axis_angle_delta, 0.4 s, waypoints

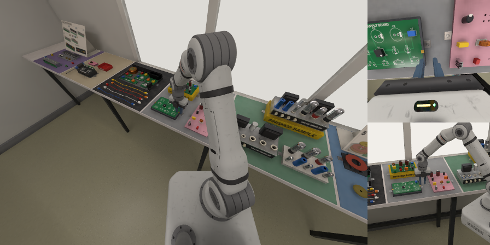R 558 182 67, 1 0 -100, -48 -88 0, 21. Base. Head 0 53. Camera -2 150 682, 60 0 -80, 0 -100 0

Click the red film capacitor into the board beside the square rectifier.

position: -9.6 -11.3 -0.7; rotation: 0.02 0.69 -0.72 0.7
base: 0.0 0.0 0.0
